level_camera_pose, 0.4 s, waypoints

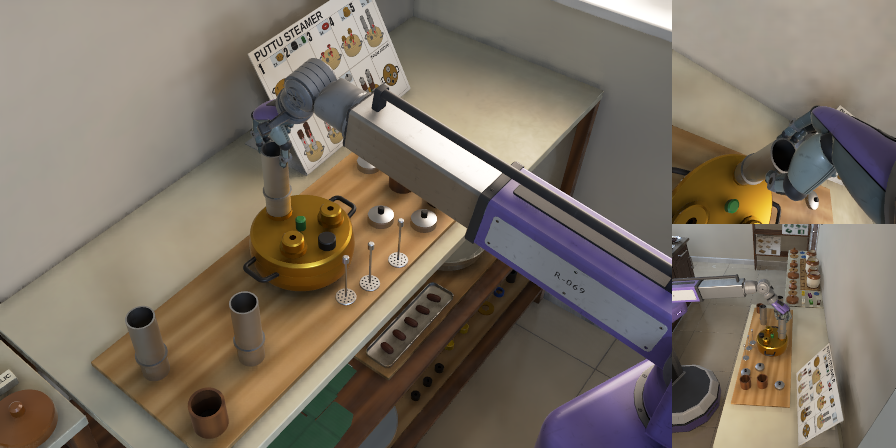R -123 896 1076, 2 100 0, -62 1 78, 41, tips 15 17 122, 24 73 123, 6 73 123, -8 29 64, -17 30 57. Base. Camera 1148, -1 71 70, 100 1 0
R469724519502600500438501578041t500500500i500500500m500500500r500500500l500500500 B500500500

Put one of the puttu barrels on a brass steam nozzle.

R469724519502600500438501578046t500497500i500503500m500502500r499500500l500500502
